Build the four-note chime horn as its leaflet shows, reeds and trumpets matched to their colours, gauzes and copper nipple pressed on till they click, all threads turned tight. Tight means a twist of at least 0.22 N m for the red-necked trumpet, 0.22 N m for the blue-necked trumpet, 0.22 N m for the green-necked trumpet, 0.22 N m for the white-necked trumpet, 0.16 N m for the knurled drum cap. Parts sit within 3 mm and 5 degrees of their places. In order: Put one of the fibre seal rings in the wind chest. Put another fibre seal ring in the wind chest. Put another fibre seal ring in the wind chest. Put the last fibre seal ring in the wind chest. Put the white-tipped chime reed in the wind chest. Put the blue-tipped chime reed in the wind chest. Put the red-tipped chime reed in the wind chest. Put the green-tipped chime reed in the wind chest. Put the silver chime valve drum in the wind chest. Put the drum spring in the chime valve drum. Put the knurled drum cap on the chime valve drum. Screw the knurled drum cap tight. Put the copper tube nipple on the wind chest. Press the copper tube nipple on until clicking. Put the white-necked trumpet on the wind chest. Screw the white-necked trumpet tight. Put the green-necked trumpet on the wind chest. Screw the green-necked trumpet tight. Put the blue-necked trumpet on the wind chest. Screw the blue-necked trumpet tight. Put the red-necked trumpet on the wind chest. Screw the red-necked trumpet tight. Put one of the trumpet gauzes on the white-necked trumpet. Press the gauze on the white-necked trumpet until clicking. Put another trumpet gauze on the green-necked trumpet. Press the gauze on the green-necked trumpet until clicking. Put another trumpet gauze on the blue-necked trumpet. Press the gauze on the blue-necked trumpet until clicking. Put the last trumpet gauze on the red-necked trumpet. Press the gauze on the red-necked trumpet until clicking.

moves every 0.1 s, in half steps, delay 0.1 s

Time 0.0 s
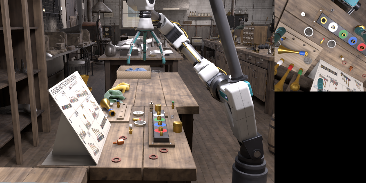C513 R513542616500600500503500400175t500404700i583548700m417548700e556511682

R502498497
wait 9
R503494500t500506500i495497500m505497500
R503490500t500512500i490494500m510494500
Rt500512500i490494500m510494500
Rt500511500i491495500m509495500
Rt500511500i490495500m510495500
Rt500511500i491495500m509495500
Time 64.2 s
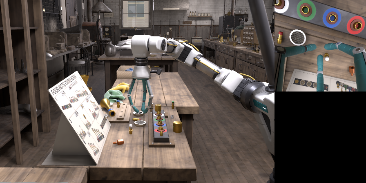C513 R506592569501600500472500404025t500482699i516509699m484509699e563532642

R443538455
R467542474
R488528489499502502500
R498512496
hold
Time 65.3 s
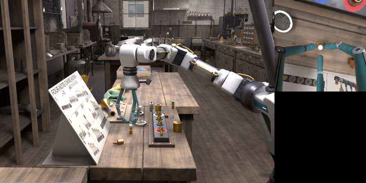C513 R495602561500600500468500405026t500481700i517510700m483510700e554536632

R504524498
hold
hold
hold
hold
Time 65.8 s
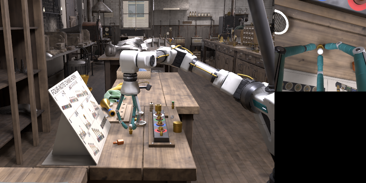C513 R495607561500600500468500405026t500481700i517510700m483510700e554537632

Rt500504500i497498500m503498500
Rt500506500i496497500m505497500
Rt500506500i495497500
Rt500506500i495497500m505497500
Rt500506500i495498500m505497500
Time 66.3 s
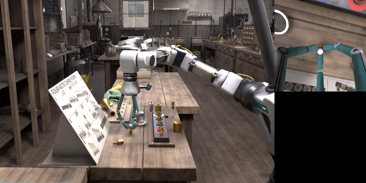C513 R495607561500600500468500405015t500487700i512507700m488507700e554537632

Rt500506500i495497500m505497500
Rt500503498i496498498m504498498
Rt500507497i491494496m509495496
Rt500510495i486491493m514492493
Rt500511496i486491494m514492494
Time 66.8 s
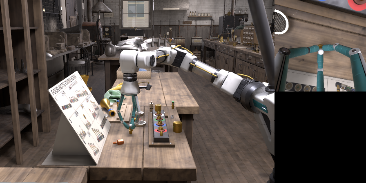C513 R495607561500600500468500405009t500491699i510506700m490506700e554538632

R501494498i486492494
R503474500
R508452506
R526430526499502502500
R543422550500504500500
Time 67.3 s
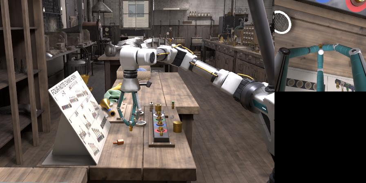C513 R496602562500600500468500405008t500491699i510506699m491506699e555536632

R560428574500506500500e556480566
R571438586501508498500
R577450593501508498500
R580458595501508498500
R582468596501508498500
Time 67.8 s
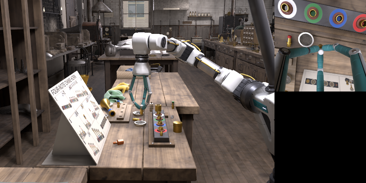C513 R509588579499600499464499407008t500491699i510506699m491506699e567533647

R580478598501510498500e578524581
R580492595501508498500e578530577
R575508589501508498500
R556526566
R534538538501504498500
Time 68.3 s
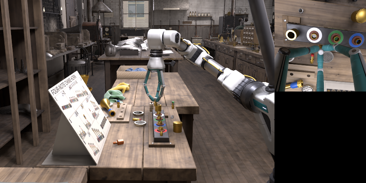C513 R526587601499600499458499409008t500491699i510506699m491506699e584538665

R514530515
R506514502
R504500498501500498500
hold
hold
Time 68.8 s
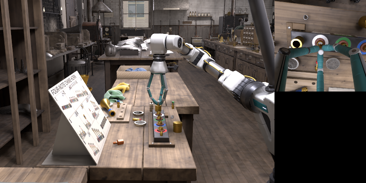C513 R529591604500600500457500410008t500491699i510506699m491506699e588543669

R503502500497500500500
R503508502494500501500
R503512502
R504512501497498500500
R502512497499486502500t500509497i485493494m514493494
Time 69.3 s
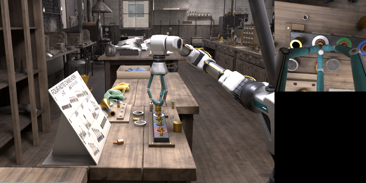C513 R529593605500600497457498410008t500491699i510506699m491506699e589545671

R502514497499476502500
R501518498500478500500
R503520500
R503514500
hold
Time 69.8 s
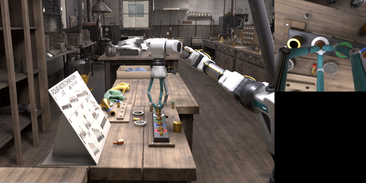C513 R529597604501600497468497405008t500491699i510506699m491506699e589547671

hold
R502498497
hold
Rt500507498i489494496m511494496
Rt500502500i496498499m504498499
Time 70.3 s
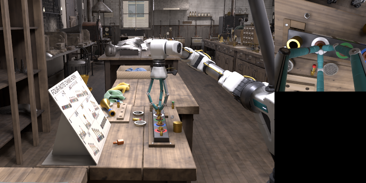C513 R529598604501600497468497405008t500491699i510506699m491506699e589548672

Rt500499500i501500500m499500500
Ri501501500m499501500
Rt500498500i501501500m499501500
Rt500498500i502501500m498501500
Rt500494500i504503500m495503500
Rt500493500i505503500
